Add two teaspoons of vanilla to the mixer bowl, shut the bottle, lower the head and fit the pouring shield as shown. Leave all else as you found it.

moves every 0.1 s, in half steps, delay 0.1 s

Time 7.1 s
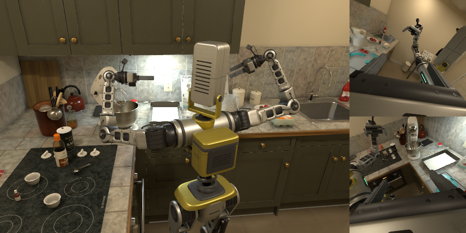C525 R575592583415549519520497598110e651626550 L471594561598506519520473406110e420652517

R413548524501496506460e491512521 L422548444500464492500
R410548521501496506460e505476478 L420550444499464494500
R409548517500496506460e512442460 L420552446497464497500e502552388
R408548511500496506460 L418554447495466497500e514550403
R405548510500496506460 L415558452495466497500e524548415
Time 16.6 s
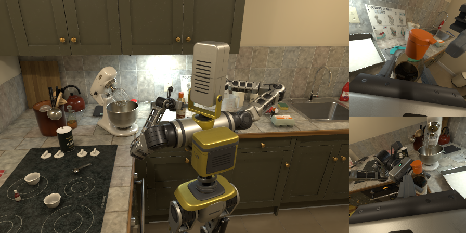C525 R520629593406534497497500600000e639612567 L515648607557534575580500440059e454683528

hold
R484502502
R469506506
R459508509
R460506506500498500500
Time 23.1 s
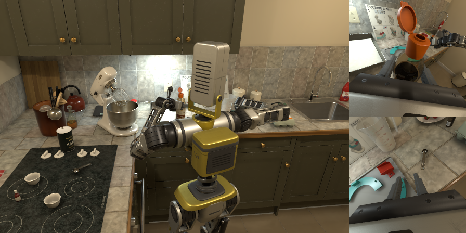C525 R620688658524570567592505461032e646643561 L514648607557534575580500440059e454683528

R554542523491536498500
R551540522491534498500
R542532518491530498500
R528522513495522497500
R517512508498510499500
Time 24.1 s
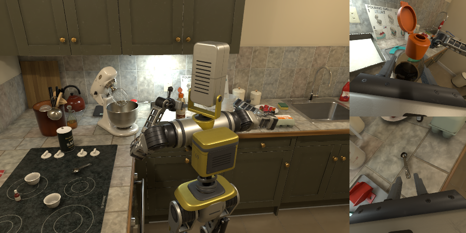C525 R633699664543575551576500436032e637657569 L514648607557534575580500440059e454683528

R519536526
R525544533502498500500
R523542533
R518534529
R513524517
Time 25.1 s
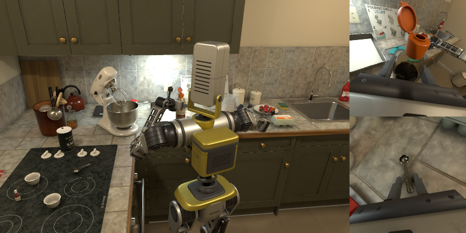C525 R640712674543574552577500436032e628664574 L514648607557534575580500440059e454683528

R500500500500500500468
hold
hold
hold
hold
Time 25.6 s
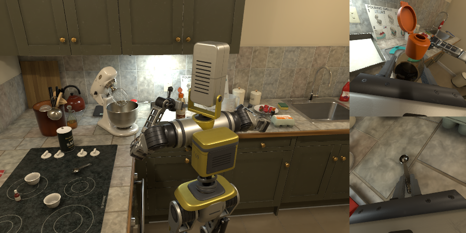C525 R640712674543574551577500436015e628664574 L514648607557534575580500440059e454683528

hold
R500494500
R500488500
R500472500
R500454498
R493440496500496500500
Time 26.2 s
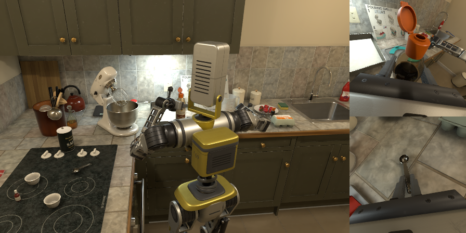C525 R640709674543574552577500436014e629663574 L514648607557534575580500440059e454683528

R482436492500492500500
R458444482500484500500
R433456474500476500500
R417464468500470500500
R409468466500468500500
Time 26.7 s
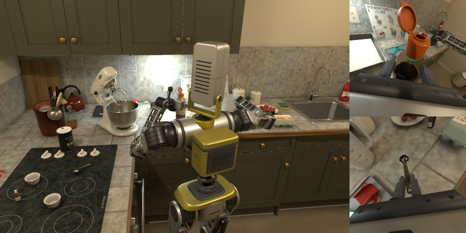C525 R631694670537574557584500446014e635657571 L515648607557534575580500440059e454683528

R406470464500466500500
R406470464498466500500
R408470464498466500500
R415472466500468500500
R433478474500476502500
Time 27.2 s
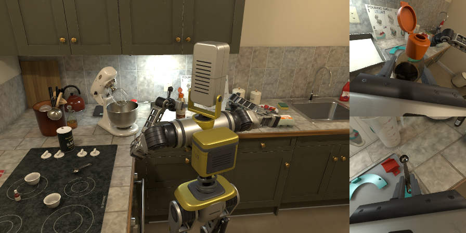C525 R606685661518574565597499474014e640653568 L514648607557534575580500440059e454683528

R456486482499484502500
R477494491
R493498498500498500500
hold
hold
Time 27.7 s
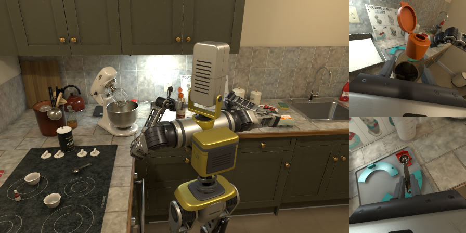C525 R596682657509574566599500487015e639652568 L514648607557534575580500440059e454683528

B504500497
B515500489
B530499478
B544499468
R501504504 B553498462
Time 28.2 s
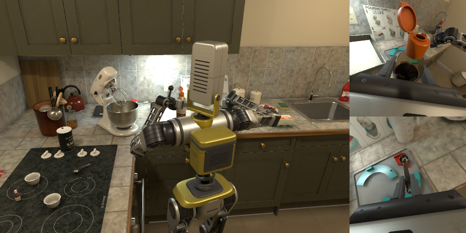C525 R599682660511574566599500483015e640652570 L516647613559534573578500437059e453683536

R502500501 L500500502 B556498460
L502498500500502500500 B554498461
B546499466
B533499475
R499498496 B518500487
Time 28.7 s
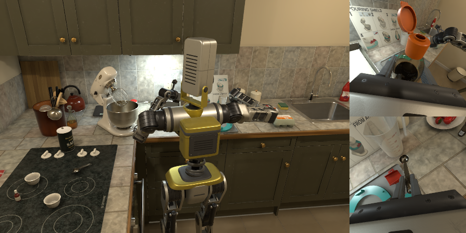C525 R613682677520574564595500470015e640652581 L524648642570534563567500426059e451683575

R499496496 L499496494 B505500499
B498500510
L499498496500498500500 B498500520
B500500530
R497502503 L498500500 B501500539
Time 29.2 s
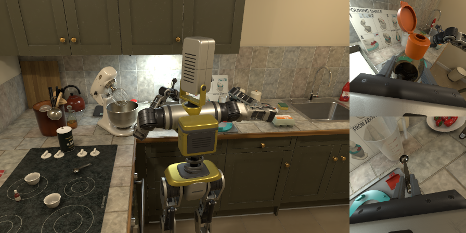C525 R611682681520574564595500470015e639652586 L522648646569534564568500427059e449683578

B500500548
L498498499 B500500556
R498498499 B500500563
B501500568
L498500500 B501500573
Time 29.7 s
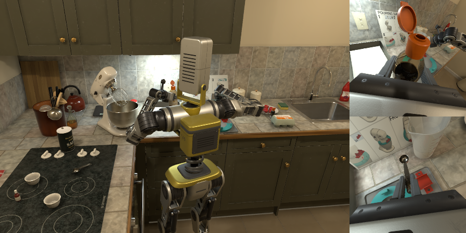C525 R575682696506574567600500491015e620653613 L496648642553534578583500443059e439683558

R498500500 B500500577
L500498498 B500500580
R500498498502498500500 B500500580
B500500579
B500500578
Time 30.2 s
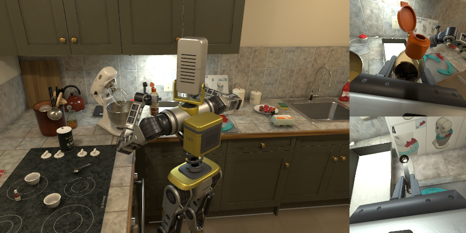C525 R528682704488574566598500518015e597653633 L466648631531534589594500467059e433683537

B500500575
R500500500 B500500570
B500500564
R502500500 B500500557
B500500549
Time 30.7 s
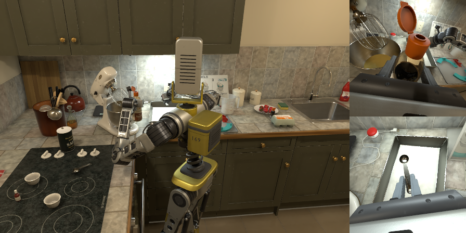C525 R479682698470574561589499545015e565653649 L440648611506534594600500494059e434683512

R502500501 B500500541
B500500532
R502498501 L502498501 B500500522
B500500511
R504500501 L503498503
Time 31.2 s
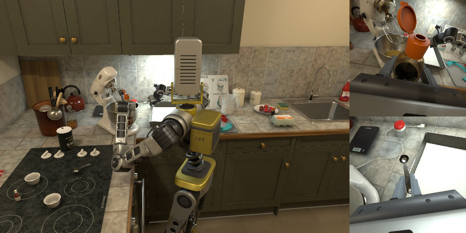C525 R455682690462574556582499557015e547653654 L429648598492534594600500509059e437683499

hold
R502500500498502500500
hold
R498498500500500500500
hold
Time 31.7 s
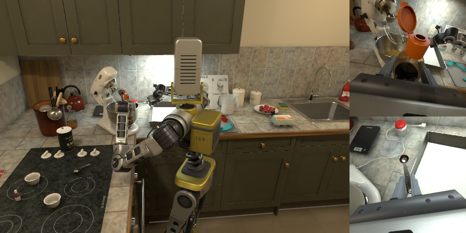C525 R455682690462574555582500557015e547652654 L429648598492534594600500509059e437683499

R500500500
hold
hold
hold
R501490489500494500500 L493498504499496504500
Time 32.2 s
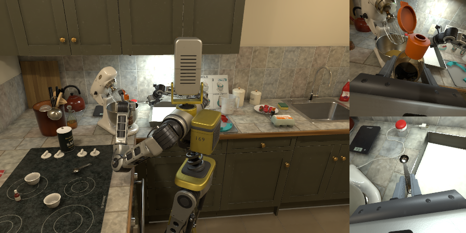C525 R455682690462574555582500557015e547652654 L429648598492534594600500509059e437683499

R503478479500486500500 L485498508497492511500
R505462464500476500500 L474498513492486518500
R506452451500468500500 L463498516490482525500
R506450443500464500500 L458498521489480528500
R504452441498464500500 L456500524489480528500
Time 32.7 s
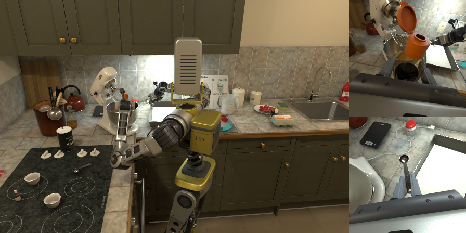C525 R456673681452574547569499572014e555642654 L422647602475537590597516520059e435678503

R500454442498464500500 L456500524489480528500
R497456441500464500500 L455500526489480530500
R495460441500462500500 L456500530489480530500e482462517
R493464442500462500500 L457500534489480530500e450412496
R491468440500462500500 L453500535489480530500e433362488
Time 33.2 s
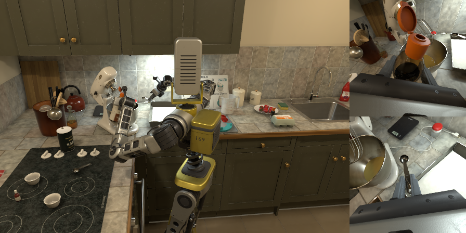C525 R456663666440574530544500590014e560634653 L411648609452536580585541533059e432672507

R488470439500464500500 L446504532489480530500e449344501
R487474439498464500500 L448506532487482530500e478360520
R485478440498464500500 L458504529487486530500e501386535
R483482440500462500500 L476502521485490529500e514414538
R480486439500462500500 L493504512481494530500e517438535
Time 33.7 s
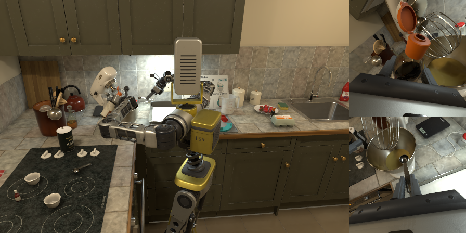C525 R452655650433574507510500599014e557638654 L399649619431526567563567539059e423637511

R476490438500464500500 L504506507479498530500e518450530
R474492440500466500500 L508506506480500528500e519454526
R470496448500468500500 L507504504483500523500e516470521
R467500459500472500500 L505502503489498515500
R461504477500482500500 L502500500494500508500e506490509
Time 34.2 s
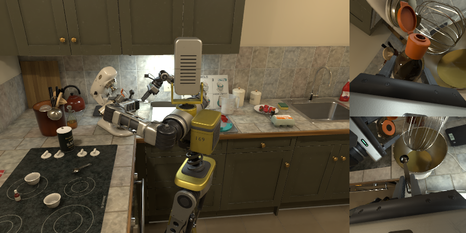C525 R445652634435574485477499597014e542649655 L399651621424517562542586528059e427624518

R458506496500492500500
R466504505
R477502506
L502498500
R496500501
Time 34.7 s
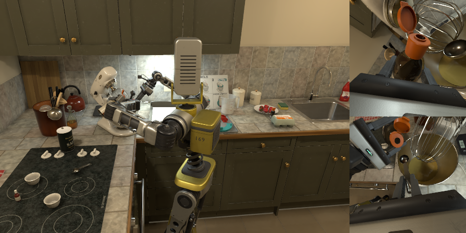C525 R436653632436574479468500595014e529653654 L400651621423517562540588526059e428623519

L502498500500500502500
hold
L500500500
hold
L500500502497500505500
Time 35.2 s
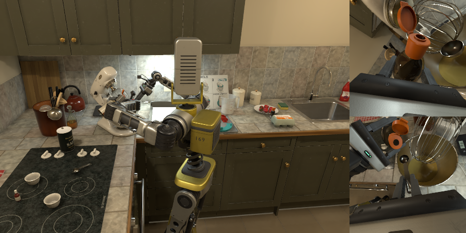C525 R435653632436574479469500595014e529653654 L400651621423516562539588526059e428623519

L502500501494500508500
L505500503491500513500e509488510
L505500503488500518500e515480517
L505498503488498518500
L505500503488498518500e515488517
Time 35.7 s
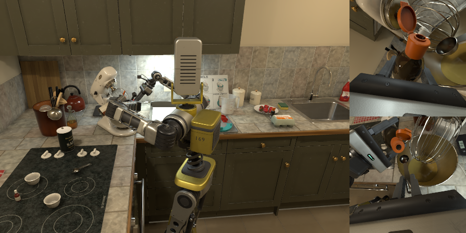C525 R435653632436574479469500595014e529653654 L400652622422513561531593521059e430621521

L505500503488500518500
L502498501489500515500e511488512
L500496500490500511500
L500494500494500508500
L500496500496500507500
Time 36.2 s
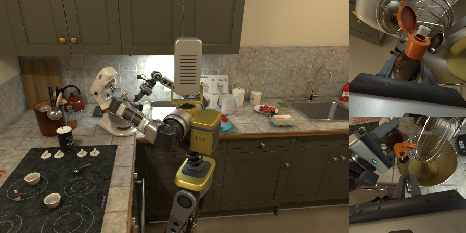C525 R435653632436574479469500595014e529653654 L401652622420508559518598512059e433618525

L500496500
hold
hold
hold
hold
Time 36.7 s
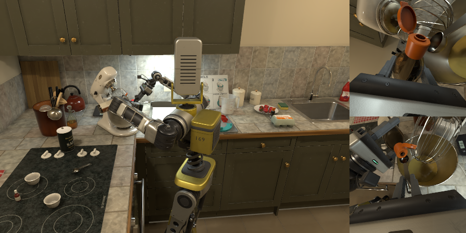C525 R435653632436574479469500595014e529653654 L401651623420506559515598510059e434618525

hold
hold
hold
hold
L500496498499500502500
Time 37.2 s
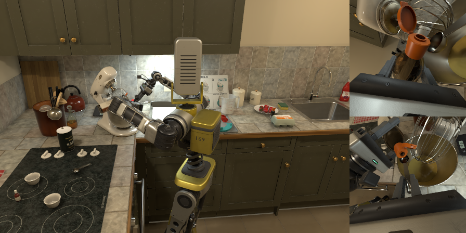C525 R435653632436574479469500595014e529653654 L401651623420506559515598510059e434618525

hold
L501494498499500502500
L502496500499500502500
L500496500497500503500
L500496500
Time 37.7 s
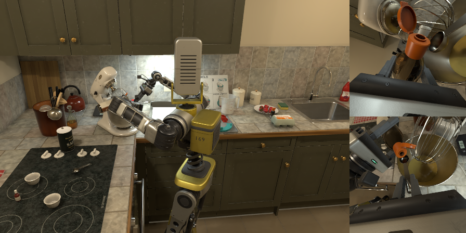C525 R435653632436574479469500595014e529653654 L401650622420506559514599509059e434617525

L501494498499500502500
L501494498499500504500
hold
L500496500499500502500
hold
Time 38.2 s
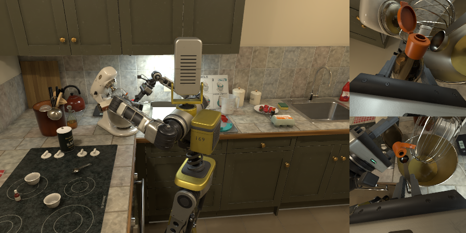C525 R435653632436574479469500595014e529653654 L401650622420505559512599508059e434617525

hold
hold
hold
hold
hold
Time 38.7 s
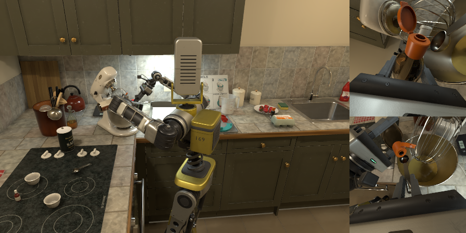C525 R435653632436574479469500595014e529653654 L401649622420505559511599508059e434617525

hold
hold
hold
hold
hold
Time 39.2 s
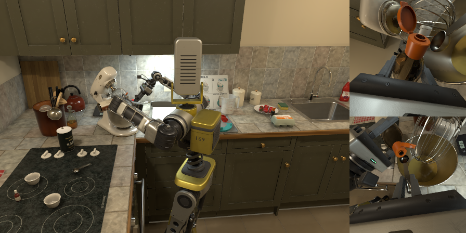C525 R435653632436574479469500595014e529653654 L401649622420505559511599508059e434617525

hold
hold
hold
hold
hold
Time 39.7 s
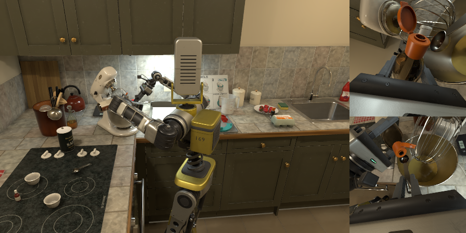C525 R435653632436574479469500595014e529653654 L401649622420505559511599508059e434617525

hold
hold
L502498500499500502500
hold
hold
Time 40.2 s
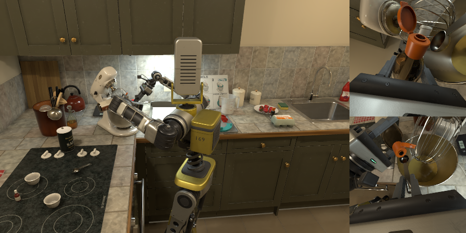C525 R435653632436574479469500595014e529653654 L401649622419505559511599507059e434617525

L500498500
hold
hold
hold
hold
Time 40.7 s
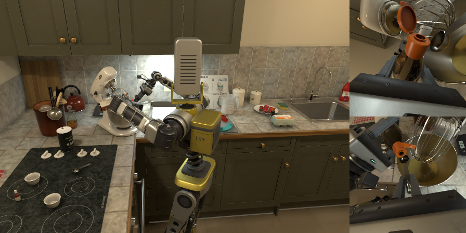C525 R435653632436574479469500595014e529653654 L401649622420504559511599507059e434617525

hold
hold
hold
hold
hold
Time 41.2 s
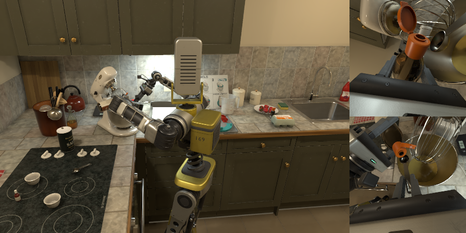C525 R435653632436574479469500595014e529653654 L401649622420504559511599507059e434617525

hold
hold
hold
hold
hold
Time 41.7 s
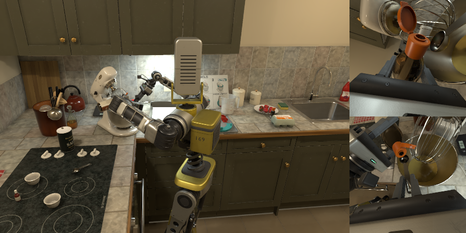C525 R435653632436574479469500595014e529653654 L401649622420504559511599507059e434617525

hold
hold
hold
hold
hold
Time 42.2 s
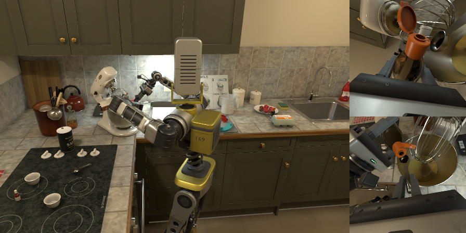C525 R435653632436574479469500595014e529653654 L401649622420504559511599507059e434617525

hold
hold
hold
hold
hold
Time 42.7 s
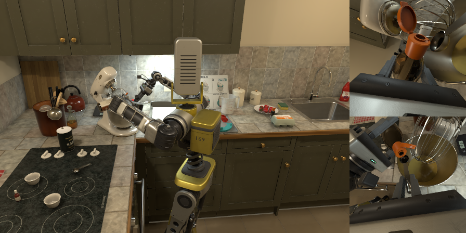C525 R435653632436574479469500595014e529653654 L401649622419504559511599507059e434617525

hold
hold
hold
hold
hold
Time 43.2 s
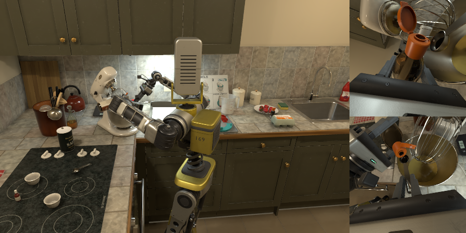C525 R435653632436574479469500595014e529653654 L401649622420504559511599507059e434617525

hold
L500498500499500502500
hold
hold
hold
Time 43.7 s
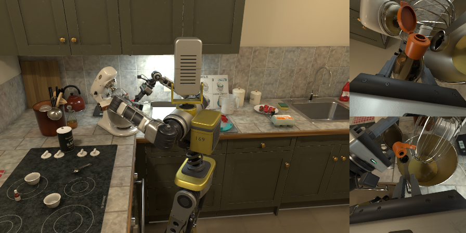C525 R435653632436574479469500595014e529653654 L401649622419504559510599507059e434617525

hold
hold
hold
hold
hold
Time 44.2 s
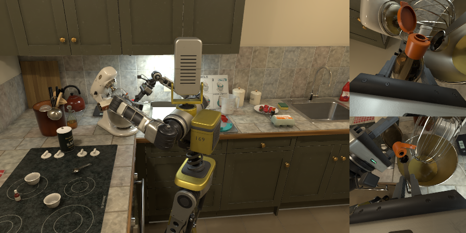C525 R435653632436574479469500595014e529653654 L401649622419504559510599507059e434616525

hold
hold
hold
hold
hold
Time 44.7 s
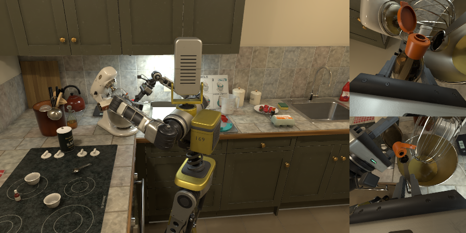C525 R435653632436574479469500595014e529653654 L401649622419504559510599507059e434616525

hold
hold
hold
L500498500500500500500
L502502500503500495500
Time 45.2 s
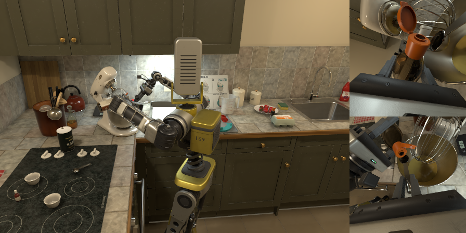C525 R435653632436574479469500595014e529653654 L401649622419504559510599507059e434616525

L502506500504500493500
L502504500503500495500
L500500500
L500498500500500500500
hold
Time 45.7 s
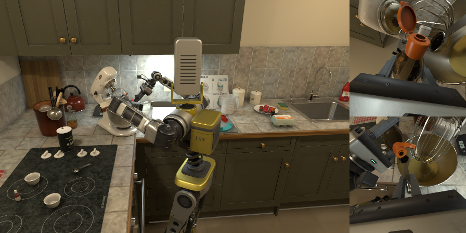C525 R435653632436574479469500595014e529653654 L401650622420506559514599509059e433617525

hold
hold
hold
hold
hold
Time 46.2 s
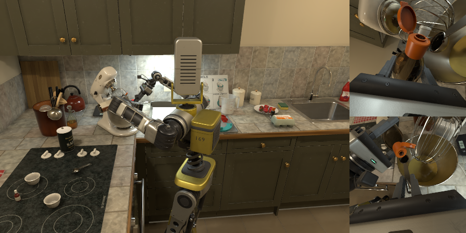C525 R435653632436574479469500595014e529653654 L401650622420506559514599509059e433617525

hold
hold
L500498500499500502500
hold
L500496500499500502500
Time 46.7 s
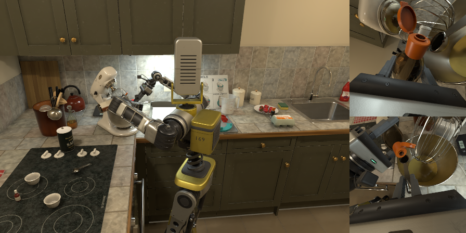C525 R435653632436574479469500595014e529653654 L401650622420506559514599509059e433617525

L500496500499500502500
L502496500499500502500
L502496500497500503500
hold
L500498500499500502500
